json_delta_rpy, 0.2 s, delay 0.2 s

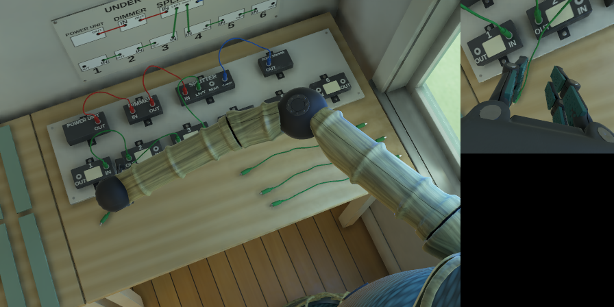R 760 301 96, 33 -10 -94, -74 -64 -20, 42. Camera 224 287 1571, 30 -19 -94, -53 -85 0

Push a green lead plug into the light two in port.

{"arm": {"position": {"x": -0.5, "y": 21.6, "z": -15.1}, "rotation": {"roll": 2.1, "pitch": 5.9, "yaw": -4.2}, "grip": 0.38}}
